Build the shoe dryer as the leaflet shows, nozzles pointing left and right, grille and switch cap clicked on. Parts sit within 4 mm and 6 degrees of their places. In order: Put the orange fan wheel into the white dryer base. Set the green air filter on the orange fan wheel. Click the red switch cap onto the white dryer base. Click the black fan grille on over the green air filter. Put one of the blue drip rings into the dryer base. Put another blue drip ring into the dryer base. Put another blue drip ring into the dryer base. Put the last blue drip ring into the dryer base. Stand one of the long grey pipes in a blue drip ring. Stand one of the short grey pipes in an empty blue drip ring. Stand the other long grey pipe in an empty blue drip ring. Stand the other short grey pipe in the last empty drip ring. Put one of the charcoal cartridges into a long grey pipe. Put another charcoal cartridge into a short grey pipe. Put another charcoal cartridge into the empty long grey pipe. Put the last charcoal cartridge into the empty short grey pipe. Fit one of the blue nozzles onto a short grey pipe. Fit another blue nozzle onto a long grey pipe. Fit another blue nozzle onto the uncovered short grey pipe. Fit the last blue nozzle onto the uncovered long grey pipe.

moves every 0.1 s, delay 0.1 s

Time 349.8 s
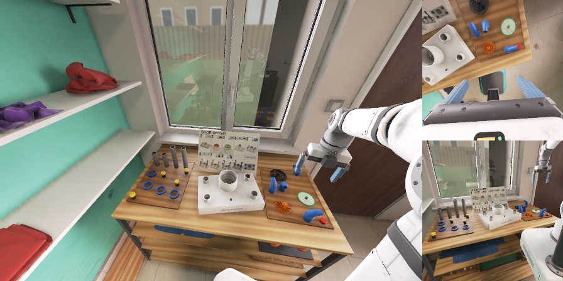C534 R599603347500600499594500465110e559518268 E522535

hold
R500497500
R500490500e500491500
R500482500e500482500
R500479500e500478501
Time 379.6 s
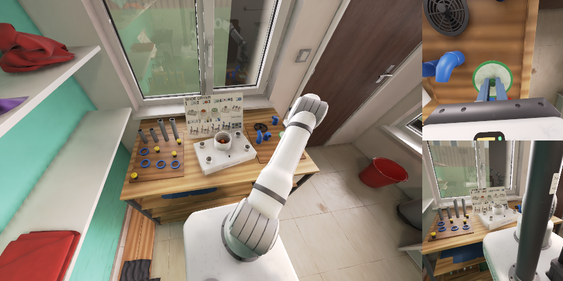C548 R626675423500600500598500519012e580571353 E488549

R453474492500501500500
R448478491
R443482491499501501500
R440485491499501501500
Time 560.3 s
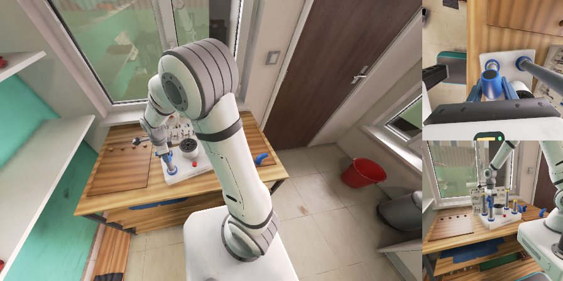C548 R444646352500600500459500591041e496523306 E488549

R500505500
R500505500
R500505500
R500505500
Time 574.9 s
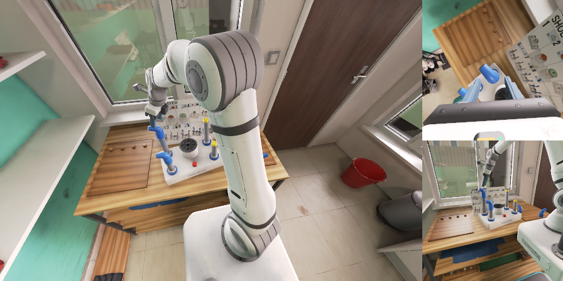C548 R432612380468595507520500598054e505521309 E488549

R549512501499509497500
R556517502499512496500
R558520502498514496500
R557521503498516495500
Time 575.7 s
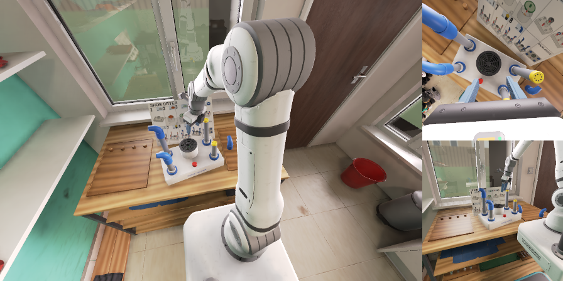C548 R478626385482598512556501583062e518517306 E488549

R550525515496518495500
R549525517496518495500
R547526519496518496500
R546527521496518496500
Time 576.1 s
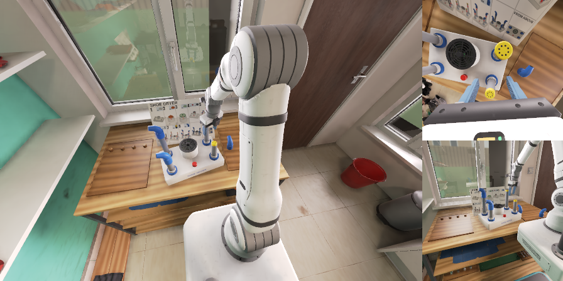C548 R498637392491599509576501565062e521520314 E488549

R545529523496518496500
R544530524496517497500
R543533523496516498500
R539535521496514498500
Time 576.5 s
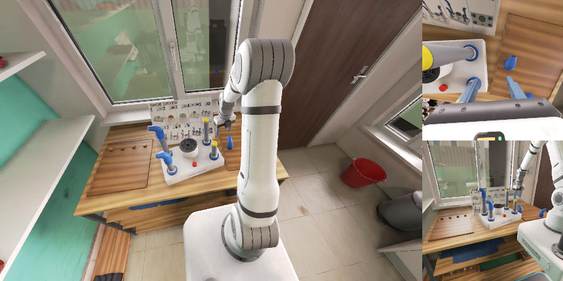C548 R517650402497600504590501543062e525527328 E488549

R532536517497512498500
R522532512498509498500
R512524506499505499500
R505514503500503500500
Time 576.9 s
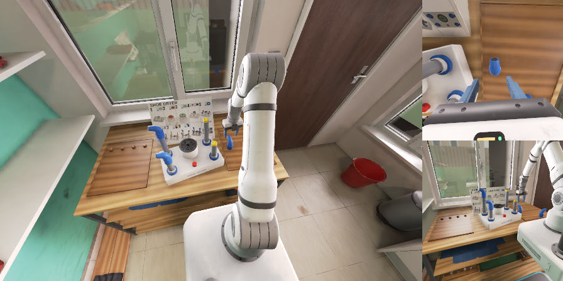C548 R529664408500600500596500528062e530537342 E488549

R501507500
R500503500
hold
hold
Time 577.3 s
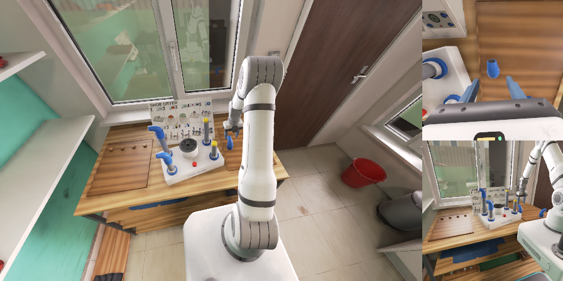C548 R530667409500600500596500527062e531539345 E488549

hold
R501509499
R501519498
R501531498
R501538499500499500500
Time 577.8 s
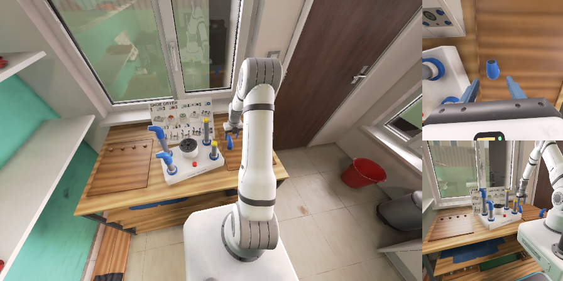C548 R530671408500600500596500527062e531541347 E488549

R501538500
R500532500
R500521500
R500512500
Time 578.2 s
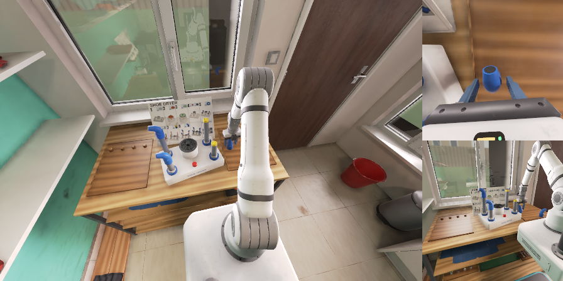C548 R530686408500600500596501528062e531550355 E488549

hold
R500501500
hold
R500500500500500500467
hold
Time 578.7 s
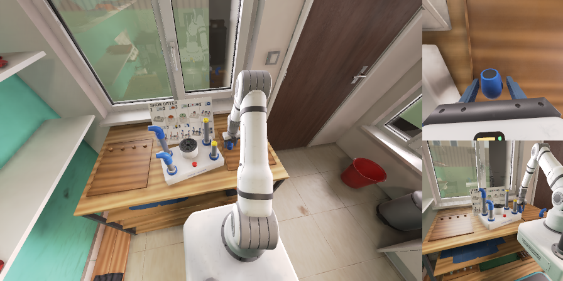C548 R530690408500600500596500528062e531553357 E488549

hold
hold
hold
hold
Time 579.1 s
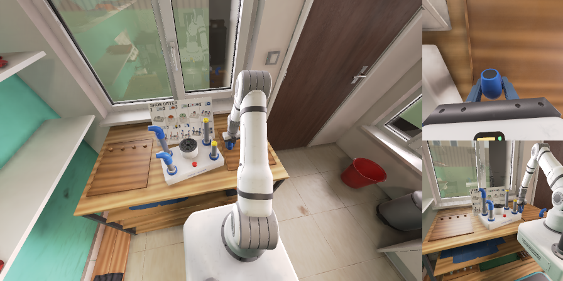C548 R530690408500600500596500528042e531553357 E488549

hold
hold
R500491500
R499482499500501500500
R496471495500503500500
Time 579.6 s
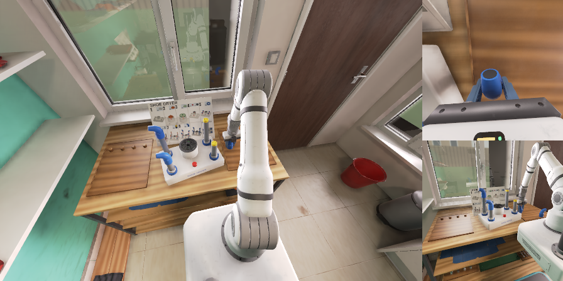C548 R530687408500600500596500527041e531552356 E488549

R492465491500507500500
R489460489500515500500
R487458487499522500500
R487460487499526500500
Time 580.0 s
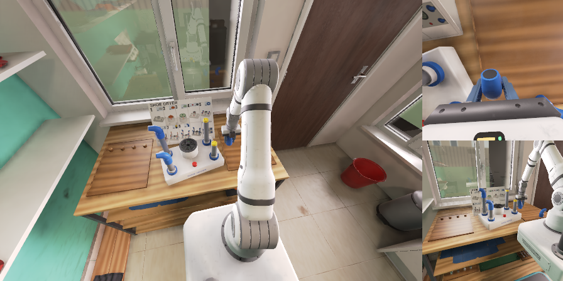C548 R527672405500600501599500512041e529542347 E488549

R486462486499528500500
R486464486500529500500
R486465486500529500500
R486467485500529501500
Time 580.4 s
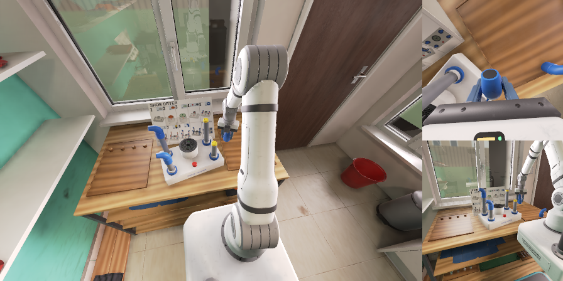C548 R521656399500600501596500470041e527531335 E488549

R485468484499529501500
R482470483499529500500
R480471481500529500500
R477475477500528500500
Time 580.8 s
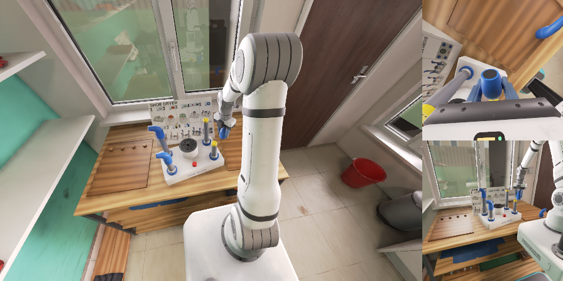C548 R514642392501600500574500433041e525523323 E488549

R476478475500526501500
R477486477499521501500
R480494481499515500500
R488504488500509500500
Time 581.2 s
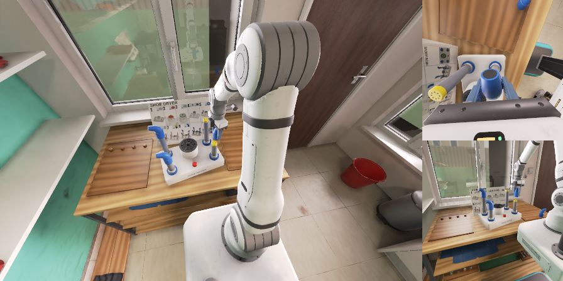C548 R505635382500600500547500412041e523518311 E488549

R495510494500505500500
R499510499
R500506501
R500503500
